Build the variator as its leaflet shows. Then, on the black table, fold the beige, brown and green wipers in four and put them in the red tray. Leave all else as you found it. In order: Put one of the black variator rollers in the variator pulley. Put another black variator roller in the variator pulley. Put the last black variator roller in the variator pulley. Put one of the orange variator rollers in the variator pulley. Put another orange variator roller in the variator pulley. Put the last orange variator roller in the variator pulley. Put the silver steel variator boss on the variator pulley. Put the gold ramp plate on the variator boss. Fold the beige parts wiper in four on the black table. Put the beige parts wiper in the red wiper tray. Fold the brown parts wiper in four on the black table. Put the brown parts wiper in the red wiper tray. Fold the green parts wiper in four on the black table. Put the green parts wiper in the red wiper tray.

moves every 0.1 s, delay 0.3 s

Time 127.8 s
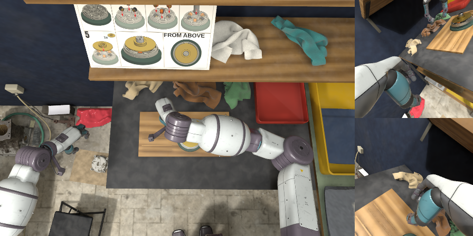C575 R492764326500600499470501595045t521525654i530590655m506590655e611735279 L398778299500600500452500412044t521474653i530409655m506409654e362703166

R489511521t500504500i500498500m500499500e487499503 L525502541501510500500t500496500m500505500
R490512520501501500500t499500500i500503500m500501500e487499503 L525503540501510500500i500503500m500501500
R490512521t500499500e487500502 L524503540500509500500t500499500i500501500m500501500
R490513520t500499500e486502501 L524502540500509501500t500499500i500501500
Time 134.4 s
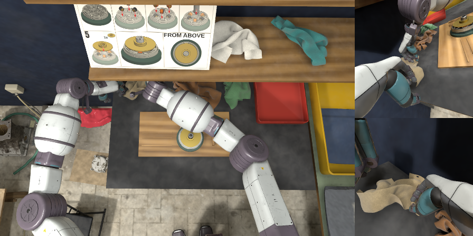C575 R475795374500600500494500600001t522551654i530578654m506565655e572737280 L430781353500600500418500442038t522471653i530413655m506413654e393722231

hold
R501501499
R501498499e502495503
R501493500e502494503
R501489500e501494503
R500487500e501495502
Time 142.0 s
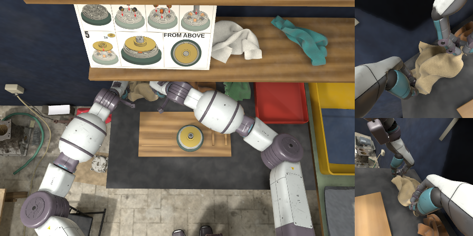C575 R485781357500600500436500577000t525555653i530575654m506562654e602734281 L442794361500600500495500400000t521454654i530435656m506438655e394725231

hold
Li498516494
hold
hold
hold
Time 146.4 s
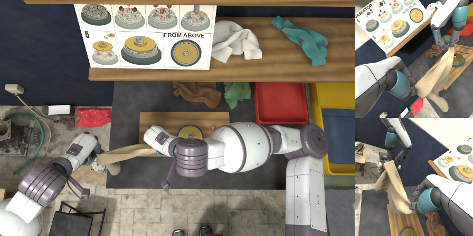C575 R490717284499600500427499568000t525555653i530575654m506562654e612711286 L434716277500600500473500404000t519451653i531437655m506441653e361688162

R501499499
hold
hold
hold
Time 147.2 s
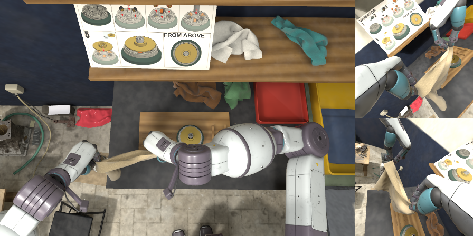C575 R491712280500600500426500567000t525555653i530575654m506562654e612708287 L436712271500600500474500403000t519451653i531437655m506441653e361687158

hold
hold
hold
hold
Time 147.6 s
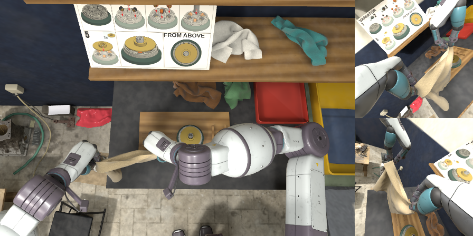C575 R491712280500600500426500567000t525555653i530575654m506562654e612708287 L436712271500600500474500403000t519451653i531437655m506441653e361687158

hold
hold
hold
hold
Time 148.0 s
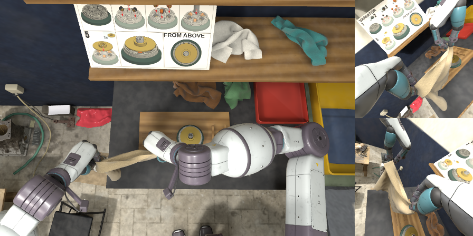C575 R491712280500600500426500567000t525555653i530575654m506562654e612708287 L436712271500600500474500403000t519451653i531437655m506441653e361687158

hold
hold
hold
hold
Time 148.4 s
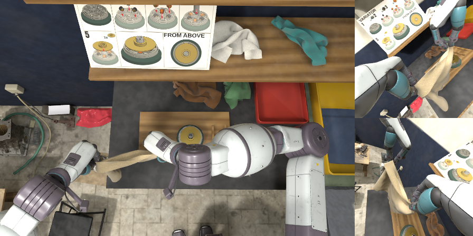C575 R491712280500600500426500567000t525555653i530575654m506562654e612708287 L436712271500600500474500403000t519451653i531437655m506441653e361687158

hold
hold
hold
hold
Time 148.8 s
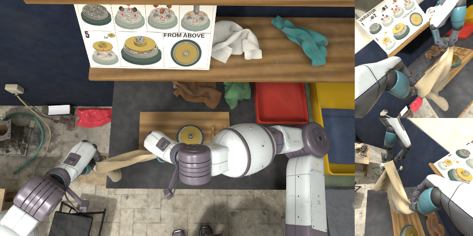C575 R491712280500600500426500567000t525555653i530575654m506562654e612708287 L436712271500600500474500403000t519451653i531437655m506441653e361687158

hold
hold
hold
hold
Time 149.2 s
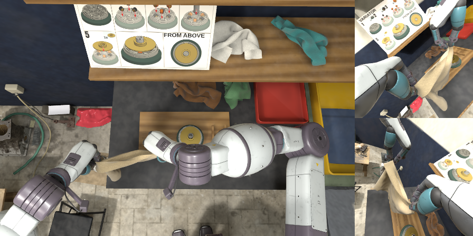C575 R491712280500600500426500567000t525555653i530575654m506562654e612708287 L436712271500600500474500403000t519451653i531437655m506441653e361687158

hold
hold
hold
hold
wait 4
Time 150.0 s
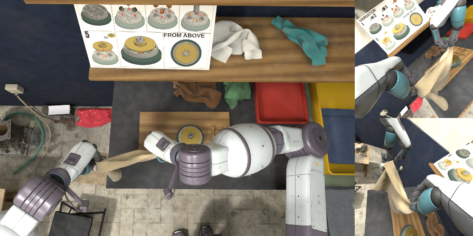C575 R491712280500600500426500567000t525555653i530575654m506562654e612708287 L436712271500600500474500403000t519451653i531437655m506441653e361687158

hold
B498497496
B495491490
B490484482
B486478475
B483473468
B480469464
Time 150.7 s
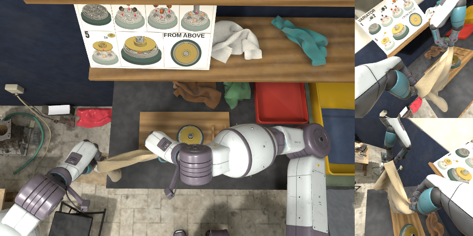C575 R493713280500600500426500568000t525555653i530575654m506562654e614708285 L437713272500600500473500404000t519451653i531437655m506441653e363687159

B478465460
B476463458
B476463456
B476464457
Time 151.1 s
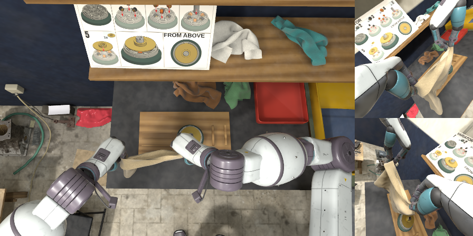C575 R515712278500600500432500574000t525555653i530575654m506562654e636708274 L460712274500600500465500406000t519451653i531437655m506441653e375687168

B477465459
B479468463
B482472467
B486477473
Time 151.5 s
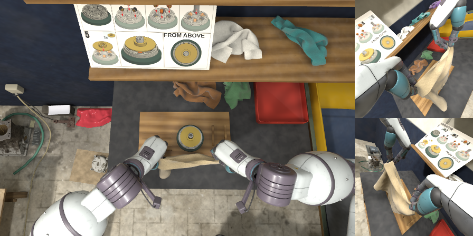C575 R547712272499600500442500581000t525555653i530575654m506562654e667708253 L492712275500600500454500411000t518451653i531437655m506441653e395687180

B489483479
B493489487
hold
hold
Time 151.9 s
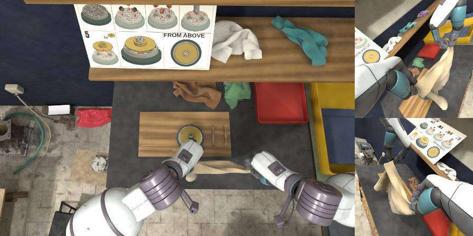C575 R572712263499600500450500586000t525555653i530575654m506562654e689708234 L517712272500600500446500416000t518451653i531437655m506441653e411687187

hold
hold
hold
hold
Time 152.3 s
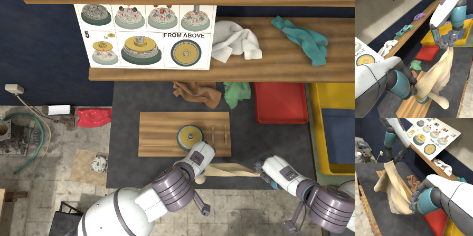C575 R577712262499600500451500587000t525555653i530575654m506562654e694708229 L522712271500600500444500417000t518451653i531437655m506441653e415687188

hold
hold
hold
hold
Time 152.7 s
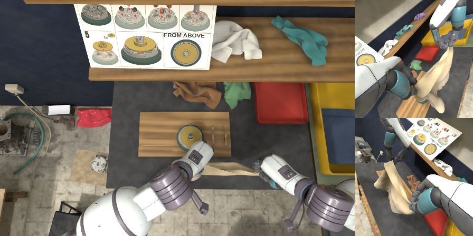C575 R577712262500600500452500587000t525555653i530575654m506562654e694708229 L522712271500600500444500417000t518451653i531437655m506441653e415687188

hold
hold
hold
hold
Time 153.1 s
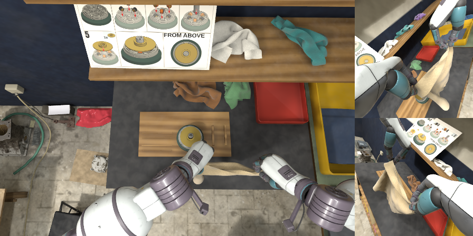C575 R577712262500600500452500587000t525555653i530575654m506562654e694708229 L522712271500600500444500417000t518451653i531437655m506441653e415687188

hold
hold
hold
hold
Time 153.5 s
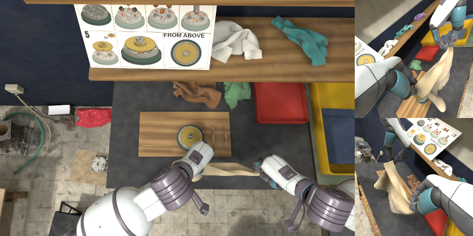C575 R577712262500600500452500587000t525555653i530575654m506562654e694708229 L522712271500600500444500417000t518451653i531437655m506441653e415687188

hold
hold
hold
hold
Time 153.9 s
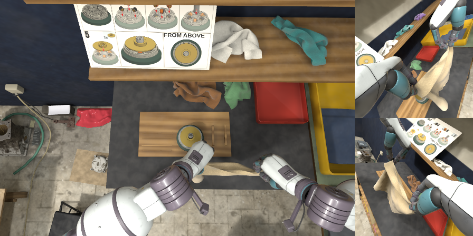C575 R577712262500600500452500587000t525555653i530575654m506562654e694708229 L522712271500600500444500417000t518451653i531437655m506441653e415687188

hold
hold
hold
hold
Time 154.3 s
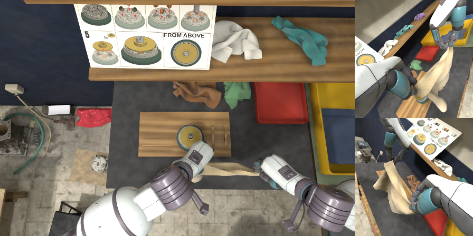C575 R577712262500600500452500587000t525555653i530575654m506562654e694708229 L522712271500600500444500417000t518451653i531437655m506441653e415687188

hold
hold
hold
hold
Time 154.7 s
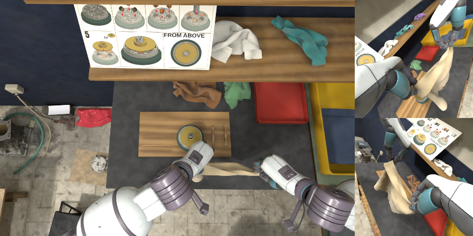C575 R577712262500600500452500587000t525555653i530575654m506562654e694708229 L522712271500600500444500417000t518451653i531437655m506441653e415687188

hold
hold
R511500496499500500500 L511500495499500500500
R524500492498499500500 L524500489
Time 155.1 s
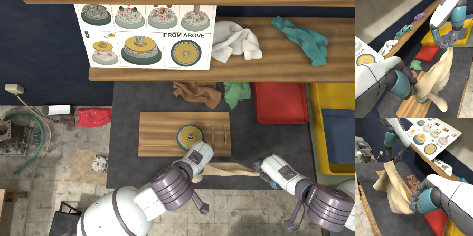C575 R577712262500600500452500587000t525555653i530575654m506562654e694708229 L522712271500600500444500417000t518451653i531437655m506441653e415687188

R541500488498498500500 L540501482497500500500
R551500485497498501500 L550501477497500500500
R555501483496498501500 L554503475496501500500
R553501484495498500500 L552504476496501501500e527504550
R549501485495498500500 L548505478496500500500e531503549
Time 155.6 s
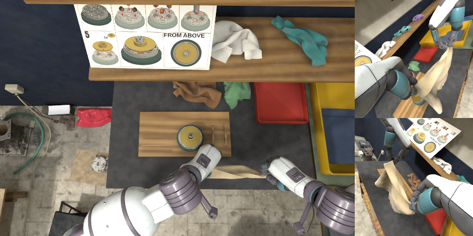C575 R585712259500600498450501587000t525555653i530575654m506562654e701709224 L530712267500600499444499417000t518451653i531437655m506441653e417688195

R546501486495498500500 L545506479496500500500
R544501486496497500500 L543508479495501500500
R543501486496497500500e531497459 L542508480495501500500
R540502487496498500500 L539508481496500500500
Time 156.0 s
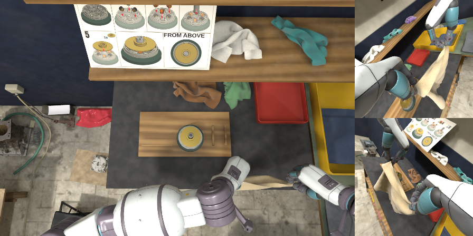C575 R606713252499600493448505585000t525555653i530575654m506562654e718712208 L551714258500600494444495417000t518451653i531437655m506441653e428690214

R537502488495498500500 L536509482496500500500
R533503489495498500500 L532511484496500500500
R530503491496498500500 L530512486496501500500e530504526
R527504492496498500500 L526512487496501499500
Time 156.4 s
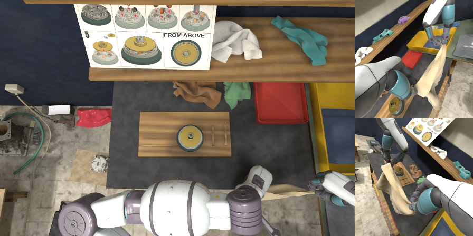C575 R625713246499599488445510583000t525555653i530575654m506562654e733711188 L569717248500599487444489418000t518451653i531437655m506441653e445694235

R524503492496497500500 L524512488496500499500
R520503493496497500500 L520513490496500500500
R517504494496498500500 L517514491497500500500
R513505495496498500500 L512515493497500500500
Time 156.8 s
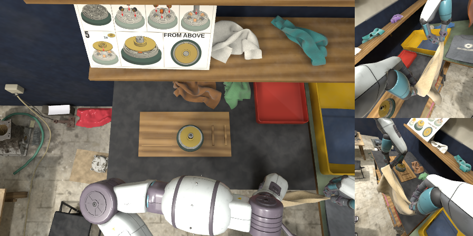C575 R637715242499598482442514580000t525555653i530575654m506562654e739711176 L581722242500598482443485419000t518451653i531437655m506441653e456696244

R509505496496498500500 L508516494496500499500
R505507497496498500500 L505517496
R502511497 L502520497498501500500
R501521497 L500528497
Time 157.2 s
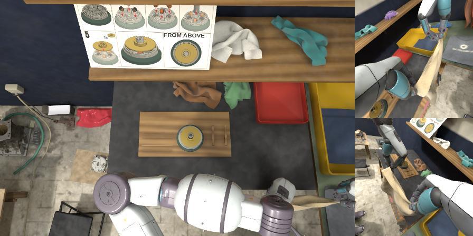C575 R644716239500597477439518577000t525555653i530575654m506562654e742711171 L587728239500597477443481420000t518451653i531437655m506441653e461700247

R501531497 L500535498e495517494
R500541497 L500541497e494520492
R500545498 L500543498e494522491
R500545499 L500543498e494523490
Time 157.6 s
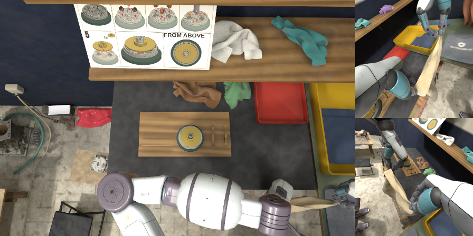C575 R645721238500597474438520576000t525555653i530575654m506562654e742712169 L588735238500597474442479421000t518451653i531437655m506441653e461704247

R500542499 L499540500
R500535503502500500500 L499534503502499499500
R500530508504500500500 L499530508504499500500
R500526516505500500500 L500526515505500500500
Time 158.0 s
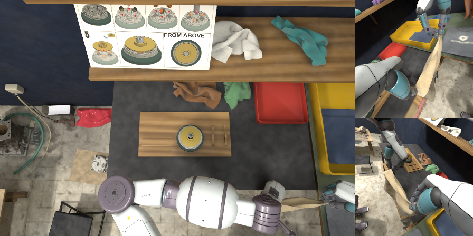C575 R645738237500596474438521576000t525555653i530575654m506562654e743718162 L589752237500597474442479421000t518451653i531437655m506441653e460713244

R500524523505500500500 L500524522505500500500
R500522528505500500500e494510509 L500522526505500500500
R500518530505500500500 L499519527505500499500e497505495
R500514528505500500500 L500514525505500499500e497502497
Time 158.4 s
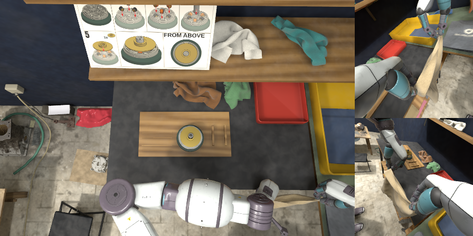C575 R645751240500597477438518577000t525555653i530575654m506562654e742722159 L589765240500597478443482420000t518451653i531437655m506441653e458720241

R500512525504500500500 L499510523504499500500e499501499
R500511524504500500500 L500509522503498500500e501502500
R501510525504500500500 L500508522503498500500e500502499
R500509525503500500500 L500508523503499500500e501502499
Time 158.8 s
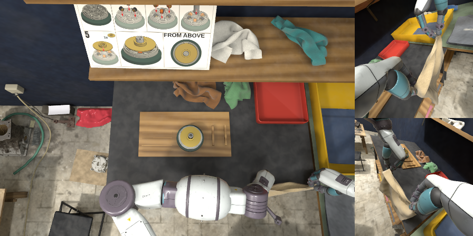C575 R645759252500599483438513578000t525555653i530575654m506562654e740727163 L588772251500599484443487419000t518451653i531437655m506441653e457722239

R500509525503500499500 L500507522503499500500e501502500
R500509525503500499500 L500508522503498500500e501502501
R500508526504500500500 L500506522504498500500
R500507526 L499505522
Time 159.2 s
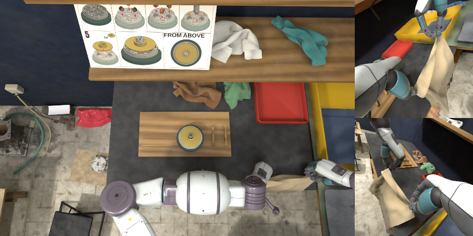C575 R645763262500599487438510578000t525555653i530575654m506562654e737730167 L588776260500599488444490417000t518451653i531437655m506441653e458723239

R500508525503500500500 L499505522503499500500
R500507525503500500500 L500505523503498499500
R500506526504500500500 L500505522504498499500
R500504527504500500500 L500504522503499500500
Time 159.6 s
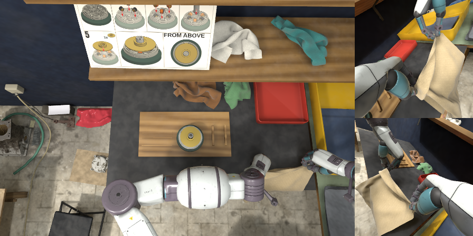C575 R645766273500600491438507578000t525555653i530575654m506562654e733734173 L588779269500600491446492416000t518451653i531437655m506441653e459723239

R500504526 L500503522503499500500e503498503
R500503527503500499500 L500502522503498500500
R500503526503500499500 L499502522503498500500
R500502522503500500500 L500501518503499500500
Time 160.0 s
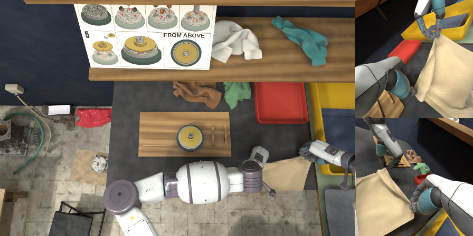C575 R645769283500600495438504578000t525555653i530575654m506562654e729736178 L588781278500600495448496415000t518451653i531437655m506441653e460724240

R500501516 L500500514
R500500510502500500500 L500500508
R500499505 L499500505501499500500
R500500502
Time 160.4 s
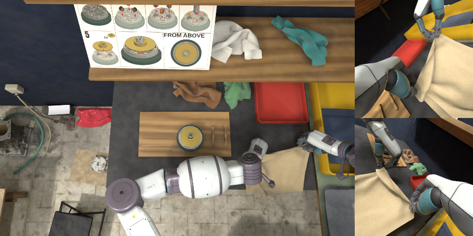C575 R645770294500600498438502578000t525555653i530575654m506562654e725738184 L588781287500600499450499414000t518451653i531437655m506441653e461724241

L500500500
hold
hold
hold
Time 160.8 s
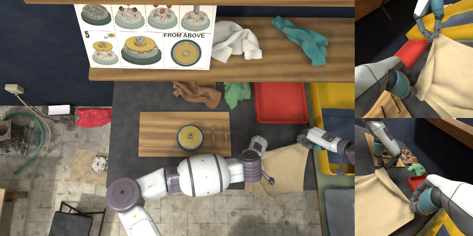C575 R645770296500600499438501578000t525555653i530575654m506562654e724738186 L588781289500600500450500413000t518451653i531437655m506441653e462724241

hold
hold
R500501505 L500501505
R500503510 L500502510
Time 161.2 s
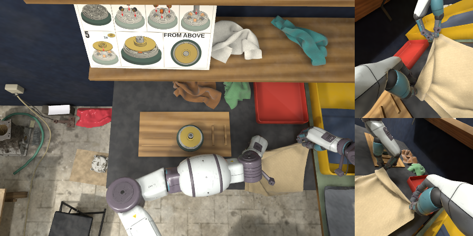C575 R645770297500600499438500578000t525555653i530575654m506562654e724738186 L588781289500600500450500413000t518451653i531437655m506441653e462724241

R500506517 L499503516
R500507522 L499505521500499500500
R500508524 L499505523e505498505
R500508524e489500515 L500505523e506498505
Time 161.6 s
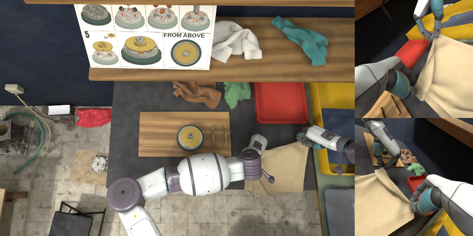C575 R645771299500600499438500578000t525555653i530575654m506562654e723739187 L588782291500600500450500413000t518451653i531437655m506441653e462724242

R500508524 L499505523501499500500e505499504
R500506525 L499505522e506500503
R500508524 L499506522500499500500
R500507523 L499504523500499499500
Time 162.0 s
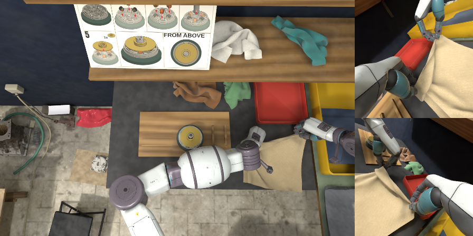C575 R645774308500600499438501578000t525555653i530575654m506562654e719740193 L588784300500600500451500413000t518451653i531437655m506441653e464724243

R500507519 L500504519
R500505514 L500503513
R501502509 L500501508
R500501505 L499501505501499500500
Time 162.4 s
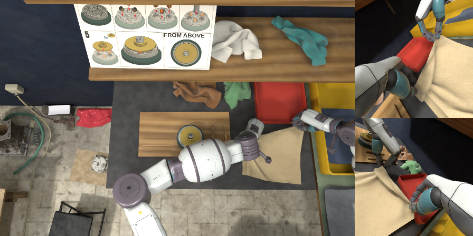C575 R644777318500600499438501578000t525555653i530575654m506562654e713740199 L588786310500600500453500412000t518451653i531437655m506441653e467724245

hold
hold
hold
R501502500 Lt505482494i498515494
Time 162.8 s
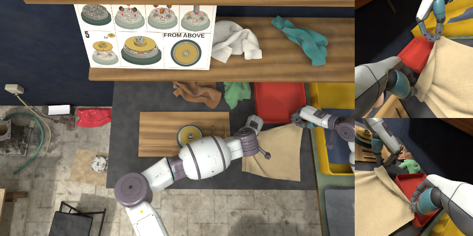C575 R644778321500600499438501578000t525555653i530575654m506562654e710740202 L588786313500600500453500412000t518451653i531437655m506441653e468725245

R501504499t497505497i499497499m500502499 L500501500t504490496i498505498m500495500
R500506498t496488500i500505500m500516501 Lt503507499i499490500m500483502
R500506497t497481501i500511501m500521501 L500502500t503516501i499479499m500477503
R500505496t497476501i500512501m500518500 Lt503522501i499478499m500484501
R500504494t499482501m500513500 Lt501517501m500486500
